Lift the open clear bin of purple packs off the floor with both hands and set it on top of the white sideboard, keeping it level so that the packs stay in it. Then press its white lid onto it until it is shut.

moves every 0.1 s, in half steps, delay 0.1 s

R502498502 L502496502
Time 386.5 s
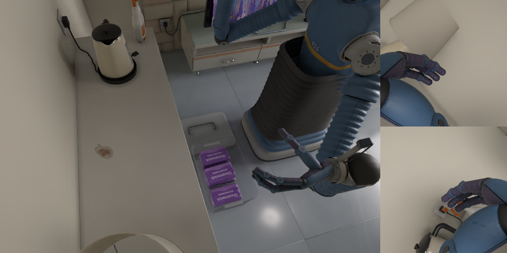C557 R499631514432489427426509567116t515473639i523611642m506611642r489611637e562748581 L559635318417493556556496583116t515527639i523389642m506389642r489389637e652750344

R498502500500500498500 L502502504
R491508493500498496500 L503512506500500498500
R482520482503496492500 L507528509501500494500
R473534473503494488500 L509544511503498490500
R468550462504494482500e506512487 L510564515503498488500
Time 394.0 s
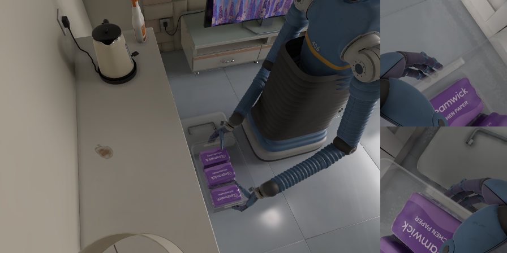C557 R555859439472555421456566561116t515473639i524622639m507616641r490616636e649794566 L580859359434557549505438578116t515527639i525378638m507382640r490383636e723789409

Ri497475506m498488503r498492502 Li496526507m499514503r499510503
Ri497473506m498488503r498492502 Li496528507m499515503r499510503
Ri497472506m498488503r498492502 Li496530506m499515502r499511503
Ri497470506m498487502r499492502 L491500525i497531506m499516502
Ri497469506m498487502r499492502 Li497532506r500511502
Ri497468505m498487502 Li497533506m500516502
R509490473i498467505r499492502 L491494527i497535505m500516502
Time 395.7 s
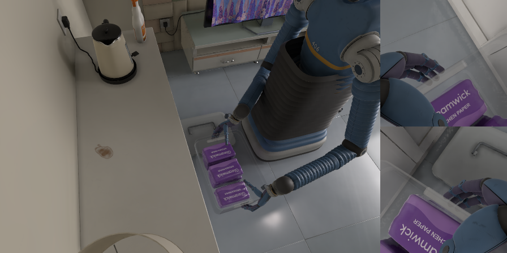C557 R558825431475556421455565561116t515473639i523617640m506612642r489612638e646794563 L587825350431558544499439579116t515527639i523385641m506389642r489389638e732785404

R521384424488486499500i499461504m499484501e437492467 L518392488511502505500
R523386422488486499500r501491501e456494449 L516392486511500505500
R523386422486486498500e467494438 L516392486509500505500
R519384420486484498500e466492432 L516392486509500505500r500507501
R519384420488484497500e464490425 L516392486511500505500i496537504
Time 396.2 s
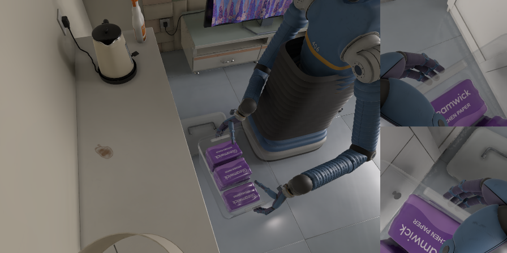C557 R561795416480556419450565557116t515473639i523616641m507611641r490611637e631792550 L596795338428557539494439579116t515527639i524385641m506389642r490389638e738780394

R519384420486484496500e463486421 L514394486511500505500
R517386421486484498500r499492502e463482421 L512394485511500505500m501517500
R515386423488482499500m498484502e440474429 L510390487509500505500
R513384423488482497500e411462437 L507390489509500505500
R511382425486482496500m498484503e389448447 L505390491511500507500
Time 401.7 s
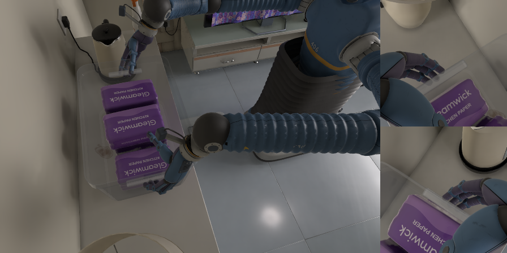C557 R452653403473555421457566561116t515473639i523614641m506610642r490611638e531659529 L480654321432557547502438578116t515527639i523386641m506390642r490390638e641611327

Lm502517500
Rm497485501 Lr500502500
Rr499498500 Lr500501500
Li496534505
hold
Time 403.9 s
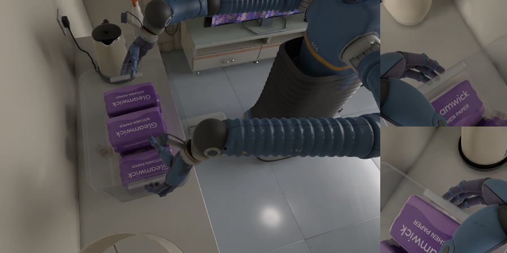C557 R453659403473555421456566561116t515473639i523614641m506610642r490611638e531664530 L480659320432556547502438578116t515527639i523387641m507392642r490390638e641613326

R508494497i500465503e500516500 L497496512m501513501r500499500
R507492505m498491502r500501500e500516504 L500494504i496531503m501510500r500498500
R504488515m498494501 L505492495i497528503m501506500
R501478522i500473502m498499501 L507482489i497523502m501501500
R499468526i500479501m500505499 L510470483i498518501m501497499
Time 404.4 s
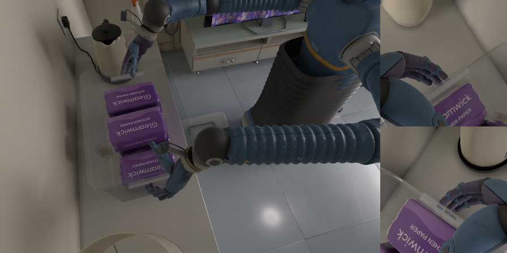C557 R452660407475553419456568559112t515473639i523600644m504600644r490612638e530665534 L481660316433555549504436577110t515527639i521402645m507402643r489389638e642615325

R499460524i500485500m502509498 L510462487i500510500m500494499
R502464514i500495500m502509498 L507464491i501500500m499490499
R499476508i500509500 L503476494i502487500m499490500
R500486504i500518499 Li502478498m499493500
Ri500522498 Li502479497
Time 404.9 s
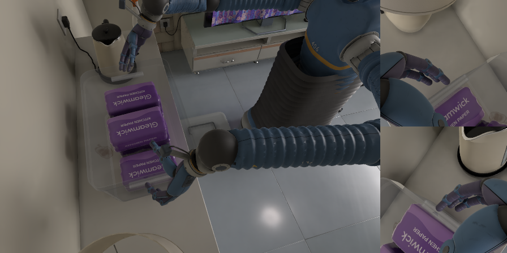C557 R451653411476552418455569557112t515473639i523590645m506610642r490612638e530663537 L482654313433554551505435576113t515527639i521407645m506391643r489389638e642615325

Ri500516497m500501500
Ri500509498 L504490504
hold
Li500499500
R504494504 L504492504
hold
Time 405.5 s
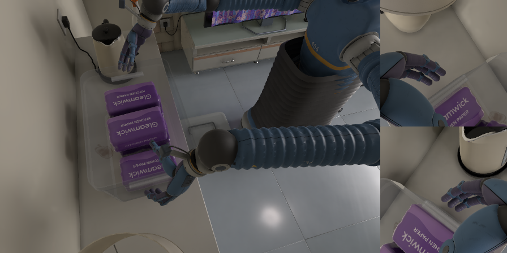C557 R451653411476552418454569557116t515473639i523610642m506611642r490612638e530663537 L482654313433554551505435576116t515527639i523390642m506390642r489389638e642615325

hold
L504492502
hold
hold
Le485500506
L502496504e484482516
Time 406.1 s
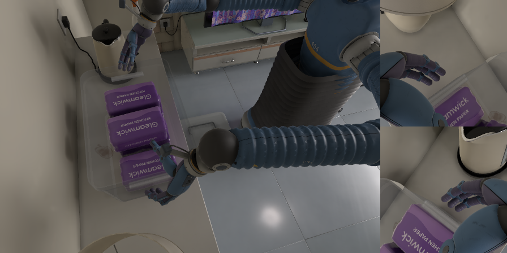C557 R451653411476552418454569557116t515473639i523610642m506611642r490612638e530663537 L482653313433554551505435576116t515527639i523389642m506390642r489389638e643615325

Le483470522
Le481466526
Le481466528
Le479470528
R502496502 Le479472528
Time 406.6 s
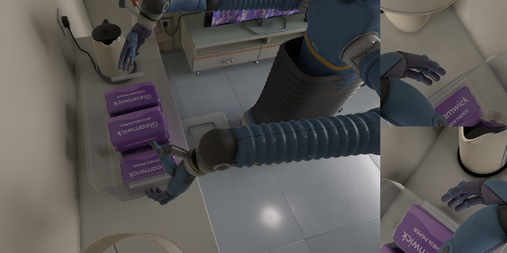C557 R451653411476552418454569557116t515473639i523610642m506611642r490612638e530663537 L482653314433553551506435575116t515527639i523389642m506390642r489389638e642606330

R504486504 L504484502
R503476506 L506474503
R507460509e501480494 L510460499e495514493
R510448515e502472498 L516446500
R519450530498500500500 L535448494502502500500
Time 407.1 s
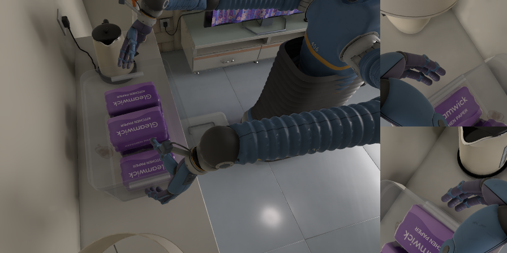C557 R452648412476552418454569557116t515473639i523610642m506611642r490612638e530659538 L483648313433554551505435576116t515527639i523389642m506390642r489389638e643600332

R527464545496500500500 L553456492504506502500
R535494560496500500500 L574484487506508503500
R542518569494498497500 L590506484508508503500
R548532572494498497500e498556582 L600522488510508503500
R548540572496498500500e502554583 L606528492510510503500
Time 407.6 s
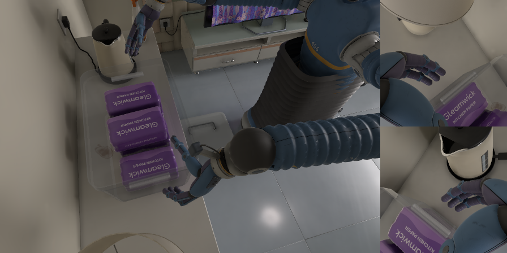C557 R460645426476549416455571554116t515473639i523610642m506611642r490612638e529666556 L501643310434549557511431572116t515527639i523389642m506390642r489389638e664604322

R548540568496498500500e505552577 L607532498510510503500
R547540562 L606534502510510501500
R546544558498498498500 L604540508508510501500
R546544556498498500500 L601542512508508501500
R546548556 L599546516508508499500e581566475
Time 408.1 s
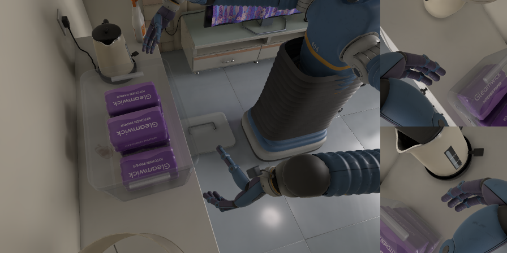C557 R472656441477547415455573552116t515473639i523610642m506611642r490612638e530677572 L527652310438543565517426565116t515527639i523389642m506390642r489389638e687617313

R544550553 L596552519506508497500
R543552549 L592554523504508496500
R543558547502500500500e522540557 L590562525504508496500
R543560545502500502500e524536557 L583564528504506496500
R543562545504500502500e526536555 L581568532502506496500
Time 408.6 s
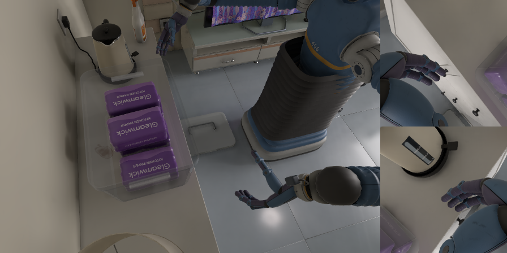C557 R484672456476546415454572552116t515473639i523610642m506611642r490612638e537690593 L554669316443540572520422559116t515527639i523389642m506390642r489389638e714650307

R541568545504500502500e528538552 L576572535501506494500
R539572543504502502500e530538552 L570576534501506494500
R539580543506502503500e530538550 L564580538501506494500
R540584541507502505500e531538546 L560582541501504494500
R538588541507502505500e533538544 L553584542499504494500e533594528
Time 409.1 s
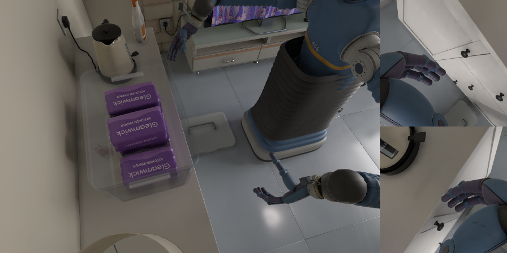C557 R494690466474548417453569555116t515473639i523610642m506611642r490612638e544698606 L571688325447541574520421558116t515527639i523389642m506390642r489389638e722685309

R536590538507502505500e535538542 L545584542497504494500
R534594536509504505500e532534534 L535586542497506494500
R532598536509504505500e533534532 L527590543499506494500
R528598535509504505500e533534530 L517590544498504496500
R526600533512504503500e534546522 L509590545496504496500
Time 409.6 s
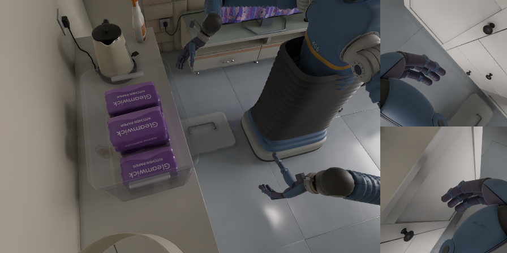C557 R503716476469553421451562561116t515473639i523610642m506611642r490612638e553707618 L582712336452545575518421558116t515527639i523389642m506390642r489389638e731706317

R524598533511506505500e545576511 L503586545496504496500
R524602533509506505500e560608503 L497588544496504496500
R522602533510506503500e566610500 L491588543496504496500
R520602535512506503500e568600500 L487588543498504498500
R518598532511506505500e568586500 L481586544498504498500
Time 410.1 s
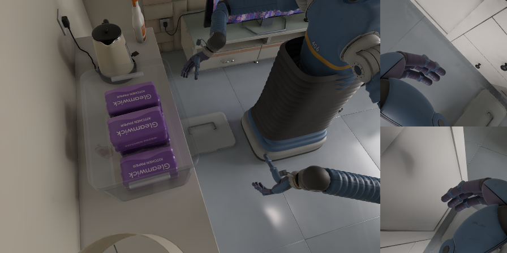C557 R509744485463559428452554569116t515473639i523610642m506611642r490612638e567728622 L583738348457548576517422560116t515527639i523389642m506390642r489389638e733710319

R521602531511506505500e571582498 L477590544496504498500e466516496
R519602530511508505500e575582495 L473588543496504498500e460536501
R518604532511508505500e571570498 L469588545498504498500e454558511
R519604530511508505500e573566496 L465588544498504500500e451576520
R519600530511506505500e567556496 L461586544496504500500e450586530
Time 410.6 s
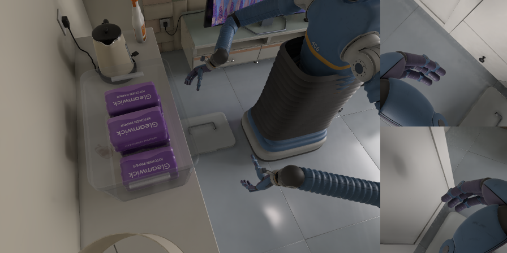C557 R513773494457565437454544577116t515473639i523610642m506611642r490612638e586749622 L576763359461551577518422560116t515527639i523389642m506390642r489389638e724717319

R521602529512506503500e563550495 L459588543496504500500
R519602528510508503500e568552490 L459588543496504500500
R519604528509508505500e564546489 L456588545496504498500
R521602529511506505500e568548484 L456586547496504498500
R521602529512508503500e567546480 L456586547498504500500
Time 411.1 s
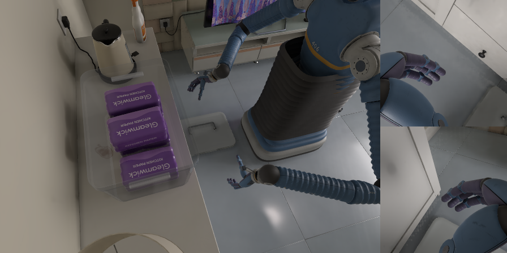C557 R518804503450569448457532584116t515473639i523610642m506611642r490612638e608765620 L563790372466553578520424561116t515527639i523389642m506390642r489389638e708742331

R523602529512508503500e563542479 L458586547498504500500
R521600529511508505500e569544474 L462586550496502500500
R523602529511506505500 L464586550496502500500
R523602531511506505500e566540469 L466584550496504500500
R521602531511508505500e564538465 L470584551496504500500
